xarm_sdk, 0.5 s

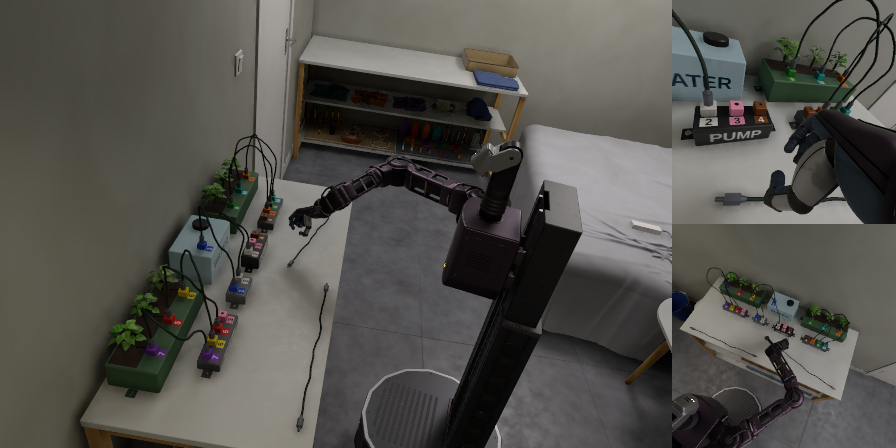R 607 -46 103, 17 32 -93, 88 -48 0, 14, tips 14 21 91, 14 58 92, 5 36 62, -8 34 56, -18 32 50. Base. Camera 164 1215 1075, 20 -80 -57, -94 -32 12
arm.set_servo_cartesian([606.5, -45.9, 102.8, -179.7, -20.9, 61.5])
arm.set_gripper_position(144)
arm.move_thumb(14.1, 21.1, 90.5)
arm.move_index(14.1, 58.3, 91.6)
arm.move_middle(4.8, 36.4, 62.3)
arm.move_ring(-8.4, 33.7, 55.6)
arm.move_little(-17.9, 32.5, 50.1)
base.move(0.0, 0.0, 0.0)

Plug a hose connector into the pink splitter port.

arm.set_servo_cartesian([606.6, -46.2, 102.7, -179.8, -20.9, 61.6])
arm.set_gripper_position(146)
arm.move_thumb(14.1, 21.2, 90.5)
arm.move_index(14.1, 58.2, 91.6)
arm.move_middle(4.8, 36.5, 62.5)
arm.move_ring(-8.5, 33.7, 55.0)
arm.move_little(-17.3, 32.7, 49.4)
base.move(-0.5, 0.2, 1.7)
